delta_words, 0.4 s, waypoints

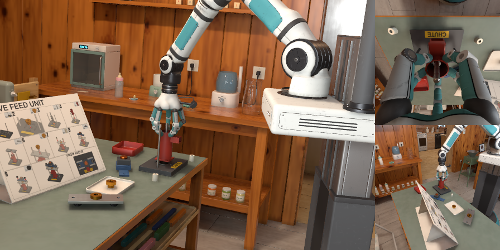R -46 421 1751, 0 100 0, -96 0 -28, 44, tips 0 -30 145, 28 -8 146, 18 24 146, -17 25 146, -29 -10 146. Camera 565, 2 22 98, 100 -8 0

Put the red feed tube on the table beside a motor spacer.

R left 1 up 157 away 2 close 14t500528483i462509474m476468473r521466473l539514473
